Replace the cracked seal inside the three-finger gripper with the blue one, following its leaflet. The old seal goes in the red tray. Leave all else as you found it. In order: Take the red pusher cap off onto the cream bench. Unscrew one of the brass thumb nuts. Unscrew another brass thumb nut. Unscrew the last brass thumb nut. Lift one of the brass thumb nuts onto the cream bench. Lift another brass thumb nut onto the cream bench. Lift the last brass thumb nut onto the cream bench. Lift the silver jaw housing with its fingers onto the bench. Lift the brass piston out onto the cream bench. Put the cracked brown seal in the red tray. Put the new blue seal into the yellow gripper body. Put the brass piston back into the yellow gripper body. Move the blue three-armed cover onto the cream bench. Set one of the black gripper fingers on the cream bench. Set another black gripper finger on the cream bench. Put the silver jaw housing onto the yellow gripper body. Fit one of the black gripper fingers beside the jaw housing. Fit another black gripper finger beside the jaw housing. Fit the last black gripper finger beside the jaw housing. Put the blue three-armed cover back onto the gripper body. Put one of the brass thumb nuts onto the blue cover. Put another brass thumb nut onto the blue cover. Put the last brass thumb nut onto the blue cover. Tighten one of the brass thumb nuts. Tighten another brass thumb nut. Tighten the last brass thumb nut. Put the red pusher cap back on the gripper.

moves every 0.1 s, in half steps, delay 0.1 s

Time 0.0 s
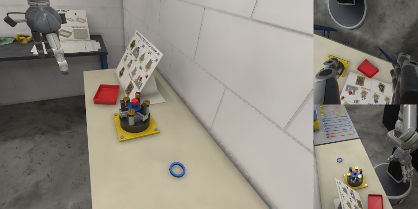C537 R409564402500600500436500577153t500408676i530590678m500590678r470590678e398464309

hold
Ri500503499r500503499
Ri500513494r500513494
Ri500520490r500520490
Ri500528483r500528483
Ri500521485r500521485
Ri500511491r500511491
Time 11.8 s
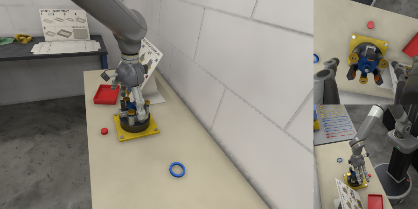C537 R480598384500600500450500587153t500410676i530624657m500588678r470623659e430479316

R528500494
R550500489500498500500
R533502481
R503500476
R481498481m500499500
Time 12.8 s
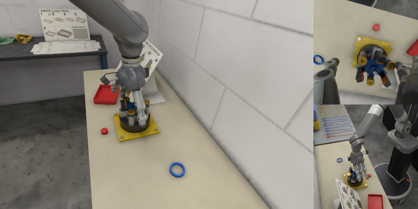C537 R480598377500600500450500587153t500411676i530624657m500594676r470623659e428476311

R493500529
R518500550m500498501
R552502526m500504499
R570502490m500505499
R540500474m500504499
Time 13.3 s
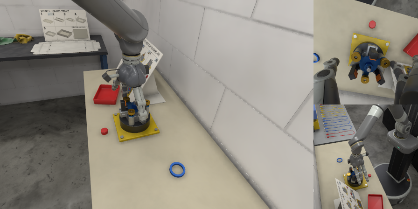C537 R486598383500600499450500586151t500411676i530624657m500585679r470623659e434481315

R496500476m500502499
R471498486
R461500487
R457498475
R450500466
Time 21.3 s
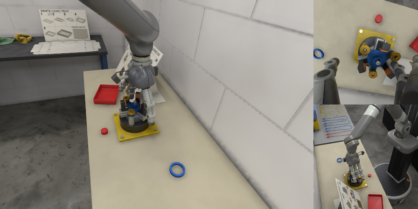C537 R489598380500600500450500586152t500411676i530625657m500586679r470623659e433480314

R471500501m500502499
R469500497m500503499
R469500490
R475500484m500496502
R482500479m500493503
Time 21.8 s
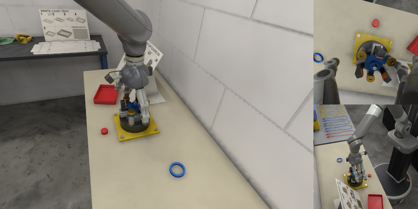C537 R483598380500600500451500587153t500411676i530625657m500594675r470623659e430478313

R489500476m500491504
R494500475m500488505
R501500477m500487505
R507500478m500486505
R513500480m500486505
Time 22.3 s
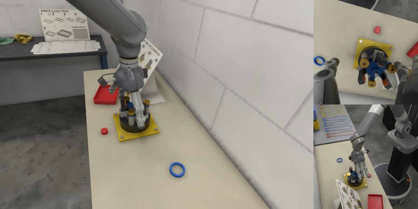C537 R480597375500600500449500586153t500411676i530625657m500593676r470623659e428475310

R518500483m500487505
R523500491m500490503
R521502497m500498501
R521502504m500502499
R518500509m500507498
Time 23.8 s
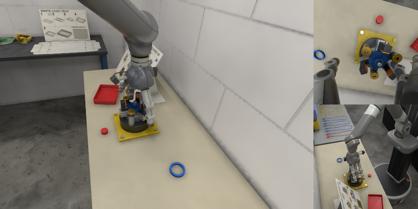C537 R488598380500600500451500587153t500411676i530625657m500589677r470623659e433480314

R476498497
R481498493m500499501
R483500486m500496502
R485500483m500493503
R490500482m500491504
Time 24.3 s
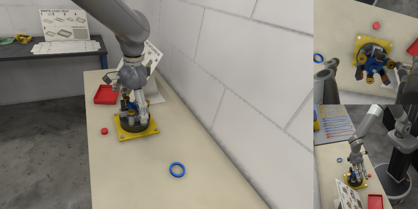C537 R482598378500600500450500586153t500411676i530625657m500596675r470623659e429477312

R494500480m500490504
R501500479m500489504
R508500479m500489504
R513500483m500490504
R517500487m500492503
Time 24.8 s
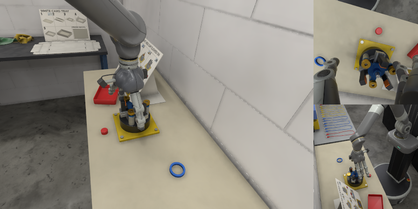C537 R481598373500600500449500586153t500411676i530625657m500587678r470623659e428475309

R520500494m500496501
R520500498
R519502503m500502499
R519502507m500504498
R517500513m500505498
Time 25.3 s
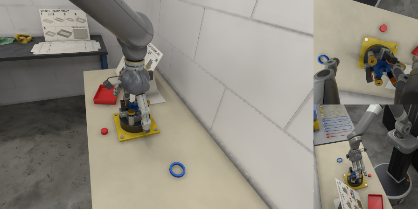C537 R486598372500600500450500586148t500411676i530625657m500582680r470623659e431477310

R514500516m500505498
R509498520m500506498
R503500521m500508498
R498500522m500510497
R492500521m500510497
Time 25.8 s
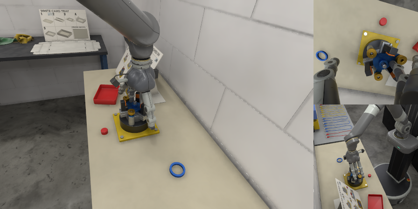C537 R490598377500600500450500587149t500411676i530625657m500583679r470623658e433480313

R485500516m500509497
R484500511
R480500506
R478498500m500499500
R479498496m500497501
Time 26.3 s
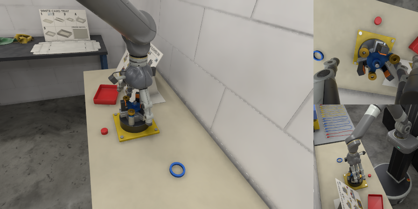C537 R486598381500600500450500587153t500411676i530625657m500594676r470623658e432479314

R480500494m500495502
R479502510m500494503
R480502528m500492503
R487502525
hold
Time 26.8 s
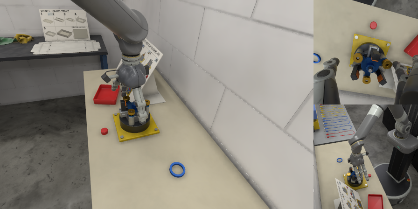C537 R481598384500600500450500586153t500411676i530625657m500588678r470623658e430479316

R500500500
hold
Rm500501500
hold
R500496500
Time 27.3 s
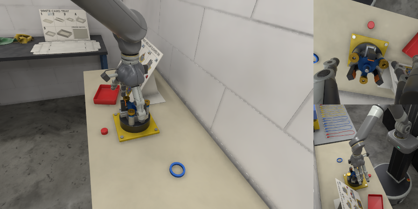C537 R480598384500600500450500586153t500410676i530625657m500587678r470623658e430479316

R500478500
R500458500
R498452499500506500500
R500458500500516500500
R502474504500540500500
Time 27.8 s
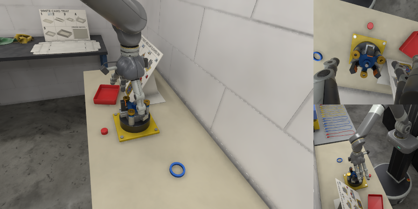C537 R480589384500600500453500588153t500411676i530625657m500588678r470623658e427476313

R504484505499566502500
R506490506499582502500
R506492506500590500500
R504492505500592500500
R504494505500592500500
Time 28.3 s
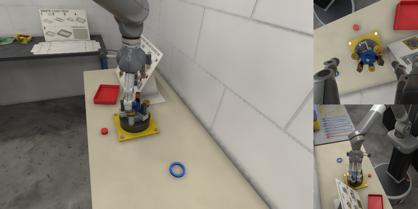C537 R482585386500600500523500597153t500411676i530625657m500588678r470623658e424476317

R507498504500592500500
R506502506500590500500
R504506505500582500500
R502516504498570499500
R503536502500542500500
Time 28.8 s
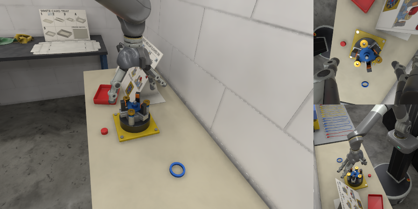C537 R483586387500600500588500547153t500411676i530625657m500588678r470623658e421477322

R502552501500514500500
R501552498500504500500
R500540500501500498500
R498520499
hold
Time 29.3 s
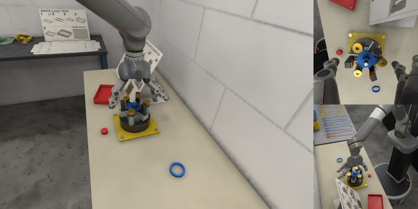C537 R483598387500600500594500535153t500411676i530625657m500588678r470623658e424480326

R500500500
R500500500
R498500496
R491498473
R483498456
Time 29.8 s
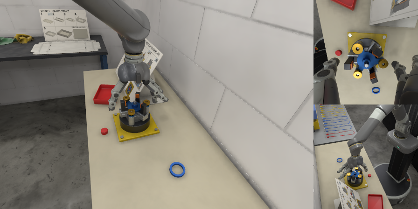C537 R483598386500600500594500535153t500411676i530625657m500588678r470623658e423479324

R478498472
R477500502
R484502521
R489500529m500497501
R484500533m500494502
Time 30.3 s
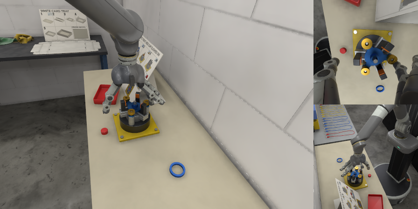C537 R479598383500600500594499534153t500411676i530625657m500593676r470623658e420477323

R480500532m500492503
R486502529m500489504
R501502524m500487504
R528500501m500489503
R546500472m500499500
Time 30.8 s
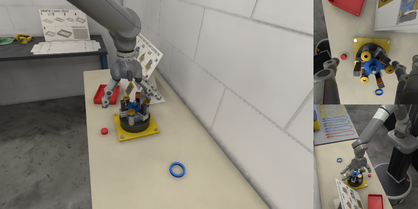C537 R477598391500600500594500535151t500411676i530625657m500584679r470623658e421479326

R519500444m500504499
R479498432
R466496464
R477500507
R491504532m500501500
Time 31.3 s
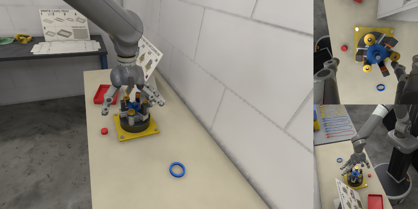C537 R477597379501600501594499535153t500411676i530625657m500587678r470623658e419475320

R493502541
R480500542
R469500542m500494502
R474500538m500487505
R495502530m500483507
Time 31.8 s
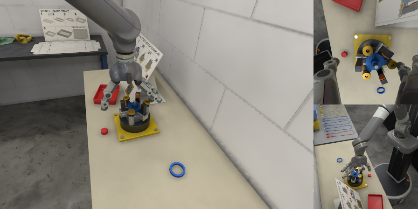C537 R474598388501600500594499533153t500411676i530625657m500598673r470623658e419477325

R538502503m500485506
R565500473m500496502
R530500441m500502499
R481498433m500504498
R465496466
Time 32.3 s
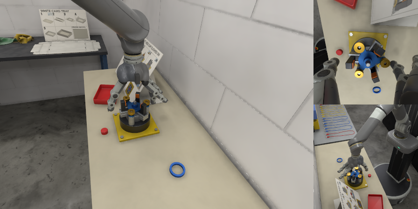C537 R481598382500600500594500535151t500411676i530625657m500585679r470623658e421476321

R477500507m500502499
R491504530
R491502540
R480500542
R470500540m500493503
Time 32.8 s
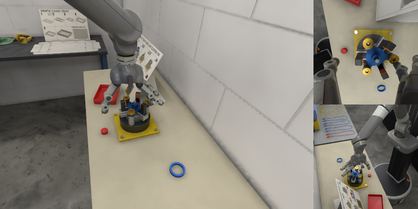C537 R478598384501600500595499532153t500411676i530625657m500596674r470623658e420477323

R474500538m500486506
R495502530m500482508
R539504501m500484506
R565500473m500497501
R529498443m500503499
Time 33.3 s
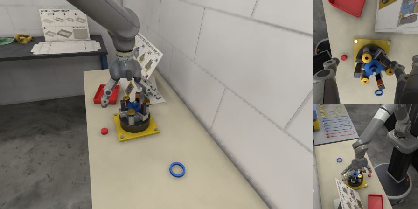C537 R479598389500600500594500535149t500410676i530625657m500583680r470623658e423480326

R481498433m500505498
R465498466
R477500507
R491502530
R491500540
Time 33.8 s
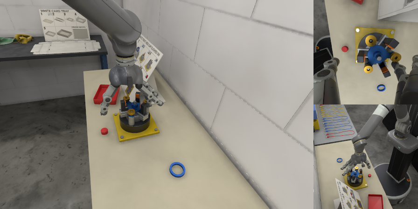C537 R478598380501600500594499533153t500411676i530625657m500588678r470623658e419476321

R480500542
R470500540m500493503
R474500538m500486506
R492502531m500482507
R538502503m500484506
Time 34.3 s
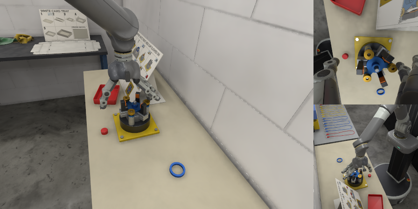C537 R474598390500600500594500534153t500411676i530625657m500591677r470623658e419478326

R566500471m500497501
R532500442m500503499
R481498433m500505499
R464496467m500503499
R476500508m500502499
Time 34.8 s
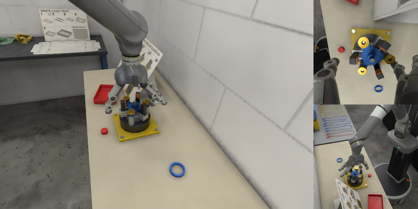C537 R479598379500600501594500535153t500411676i530625657m500587679r470623658e420475320

R491504530
R491500540
R480500542m500496501
R470500540m500492503
R475500536m500486506
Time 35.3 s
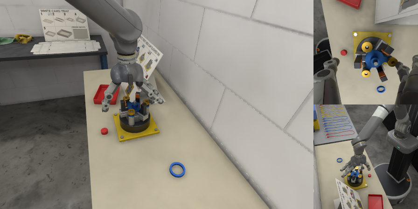C537 R476598386500600500594499533153t500411676i530625657m500599673r470623658e419477324

R493502529m500482507
R537502502m500484506
R565500473m500496502
R532500442m500503499
R482500432m500505499
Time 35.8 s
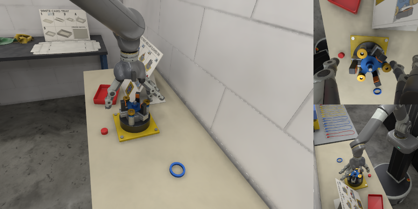C537 R482598386500600500594500535149t500410676i530625657m500583680r470624658e422478323

R465496466m500504499
R476498508m500502499
R490502531
R491502540
R480500542
